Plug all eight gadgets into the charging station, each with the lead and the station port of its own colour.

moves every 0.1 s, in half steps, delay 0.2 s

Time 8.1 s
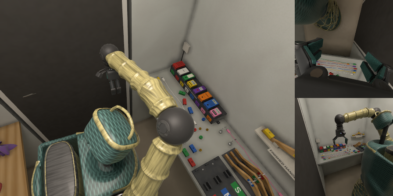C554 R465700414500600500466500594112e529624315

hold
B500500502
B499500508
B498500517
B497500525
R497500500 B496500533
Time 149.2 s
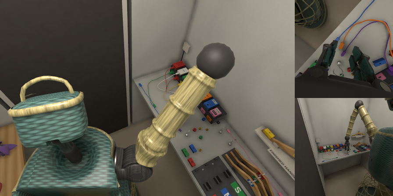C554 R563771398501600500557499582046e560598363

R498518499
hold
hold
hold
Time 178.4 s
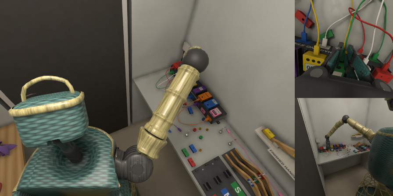C554 R584770496500600500454500589013e562637404

hold
hold
R497498500500498500517
hold
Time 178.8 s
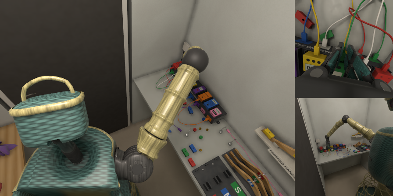C554 R584770496500600500454500589013e562637404

hold
R501500498
R501486498
R500464497
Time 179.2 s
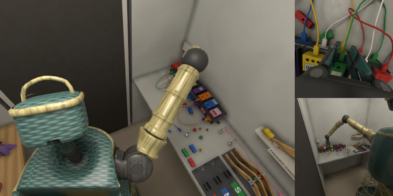C554 R584770496500600500453500588030e562637404

R491452479500506500516
R479460448498518499500
R476474420498528499500e484434457
R483488409500534500500
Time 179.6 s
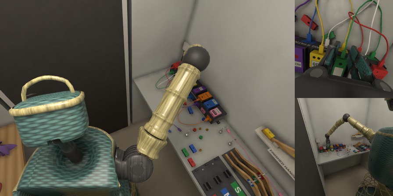C554 R583764493500600500456500590040e561633401

R490496407500536500500
R491500406498538499500
R490500407497540500500
R490498407499540502500
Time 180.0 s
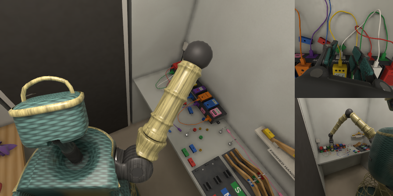C554 R580761474500600501480499598046e557619393

R492498407500538500500e482458466
R491500406498540499500e477460468
R490500407497540500500e475464471
R491500409497538500500
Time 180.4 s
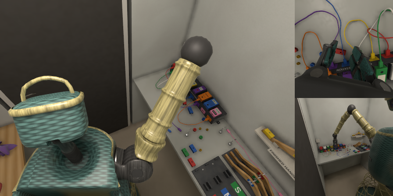C554 R578761454501600501510499600046e552609385

R491500409500538500500
R492500407500538500500
R491500406499540502500
R491500406497540500500
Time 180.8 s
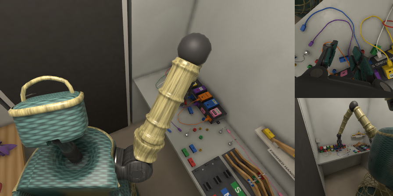C554 R576762434500600501538499592046e547602379

R491500409498538499500
R491504409498538499500e494480474
R493520410499534502500e511492481
R493546415499524502500e528512501
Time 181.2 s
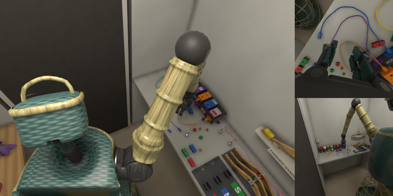C554 R575762414501600500563499577046e543596372

R495568435497516500500e543532521
R497578463e549548539
R499564486e540546539
R498538496e523530525
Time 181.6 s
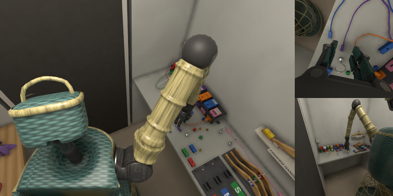C554 R573773398500600500575500566046e549598371

R497516497e510512513
Re502504504
hold
hold
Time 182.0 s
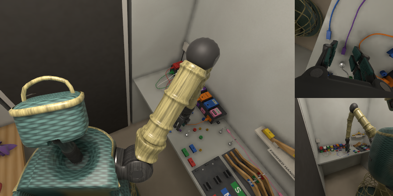C554 R573780396500600499575500566046e555605377

hold
R503514503503496500474
R506530505503494500500
R506540502500496500500
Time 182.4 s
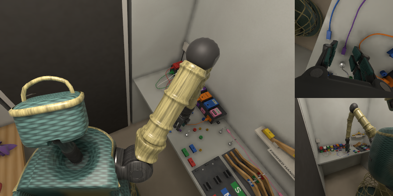C554 R573781397500600499575500566046e555605377

R503538503500498500500
R500530500
R498520499
R497512497
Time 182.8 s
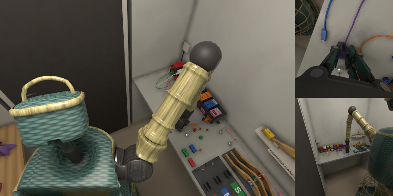C554 R574789397500600500573500568020e561611381

hold
hold
R499502502500500500480
hold
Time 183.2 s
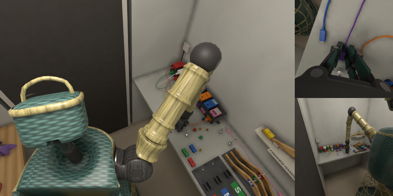C554 R574790397500600500573500568020e562614383

hold
hold
R498496499
R498466499
R500430500
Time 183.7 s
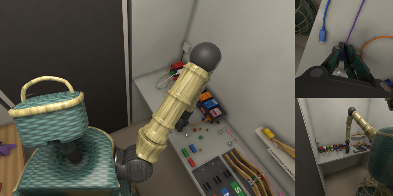C554 R574791397500600500573500568013e562614383

R499404504500498500500
R501398511500496500500
R505414528500484500500
R512438542498470499500
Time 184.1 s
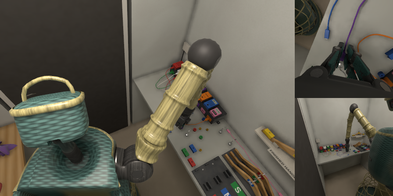C554 R574778397500600500573500569013e555604375

R516460553497464500500
R516474558500464500500
R515486560500464500500e521508500
R516494561500462500500e527514505
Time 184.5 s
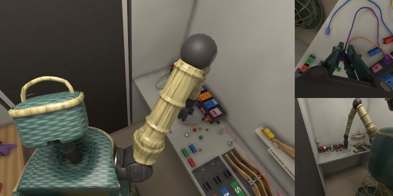C554 R576764406500600500559500581013e547595368

R518498562500462500500e527518512
R517500564503464500500e527520512
R515500563503464500500e527522512
R515498563500462500500e528524513
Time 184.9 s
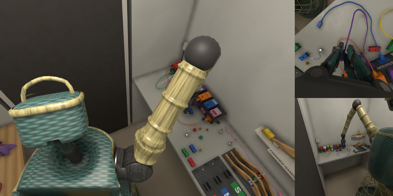C554 R580762419500600499534501594013e552598369

R516498561500464500500
R516500561503464500500
R516502561503464500500
R516500561501462498500
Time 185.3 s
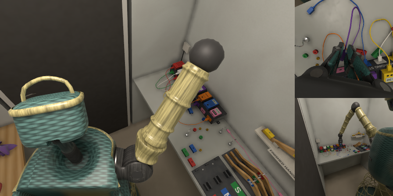C554 R584762432500600499507501600013e558603372

R515502563500462500500
R516504561500464500500
R520508559501464498500e540540515
R522516555503466500500e540544515
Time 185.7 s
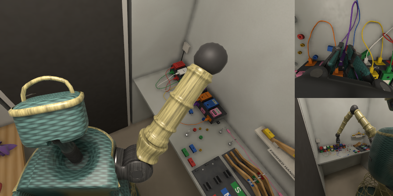C554 R587762446500600500479500598013e564609376

R523526541502474501500e535544517
R525532526500484500500e530540517
R524524515501492498500
R516512509
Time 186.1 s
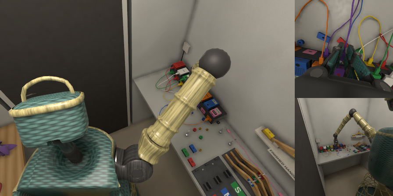C554 R592766457500600500457500590013e572618379

R512502505
R507500504
hold
hold
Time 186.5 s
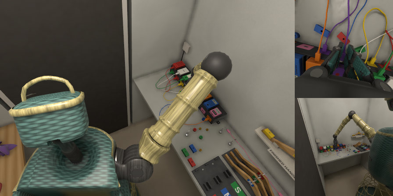C554 R596770460500600500454500589013e575623381

hold
hold
R505500507
R511502512
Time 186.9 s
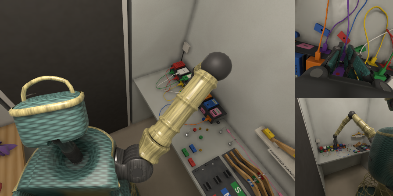C554 R597770460500600500454500589013e575623381

R514502512
R510500506
R509498505
R506498505
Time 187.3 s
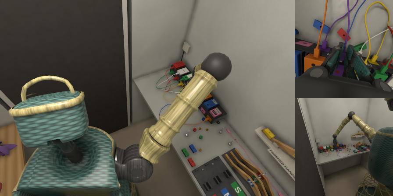C554 R599770462500600500454500589013e576625382

R509498505
R510498506
R512498508
R513498509
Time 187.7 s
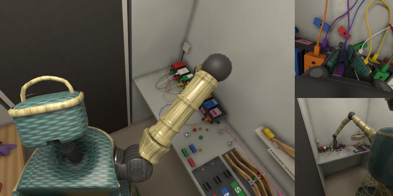C554 R601770463500600500454500589013e577626382

R512498508
R510498506
R503500503
R497500500
